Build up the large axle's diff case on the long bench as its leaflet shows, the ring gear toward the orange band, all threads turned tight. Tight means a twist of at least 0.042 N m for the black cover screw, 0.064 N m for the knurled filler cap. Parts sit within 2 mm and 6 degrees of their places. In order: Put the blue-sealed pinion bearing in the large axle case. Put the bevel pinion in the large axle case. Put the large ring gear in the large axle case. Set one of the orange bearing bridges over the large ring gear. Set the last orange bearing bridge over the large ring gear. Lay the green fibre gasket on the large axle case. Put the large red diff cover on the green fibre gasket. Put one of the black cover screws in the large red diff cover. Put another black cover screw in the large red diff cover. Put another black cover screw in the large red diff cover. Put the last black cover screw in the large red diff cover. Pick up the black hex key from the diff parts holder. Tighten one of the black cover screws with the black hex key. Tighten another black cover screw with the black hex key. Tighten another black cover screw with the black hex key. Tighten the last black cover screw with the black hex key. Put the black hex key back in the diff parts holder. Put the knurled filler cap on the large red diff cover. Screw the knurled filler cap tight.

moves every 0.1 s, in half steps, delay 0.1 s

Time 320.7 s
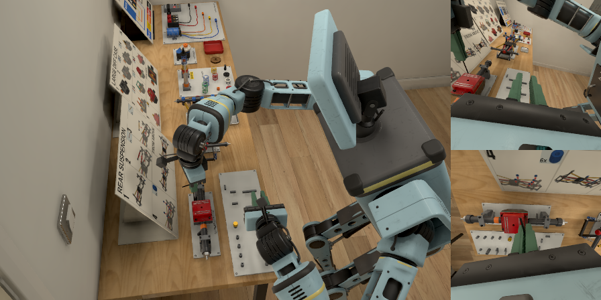C547 R475751442501600500461501592002e517708505 L522740429487528595599501513016e576752322

R500508500500588500500
R500506500500608500500e500494500
R500504500500612500500
R500502500500612500500
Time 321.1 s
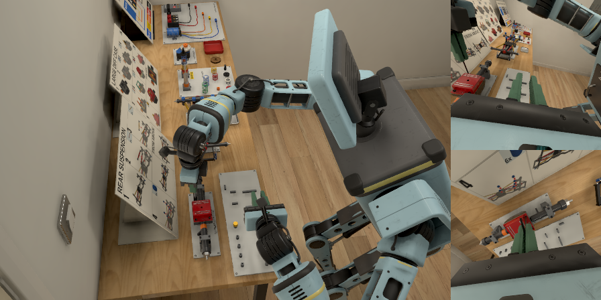C547 R475751442501600500523500597002e517707506 L522740429487528595599501513016e576752322

R500502500500612500500
R500502500500610500500
R500502500500610500500
R500502500500610500500
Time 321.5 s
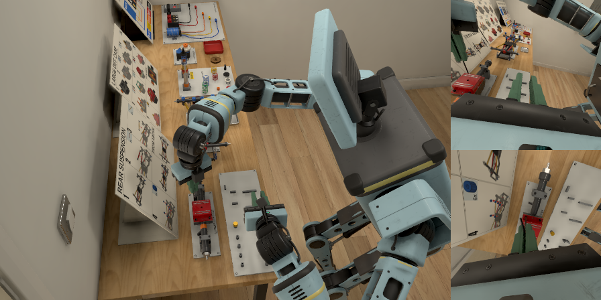C547 R475751442501600500588500548002e517707505 L522740429487528595599501513016e576752322

R500502500500608500500
R500502500500608500500e500492500
R500502500500610500500
R500502500500610500500
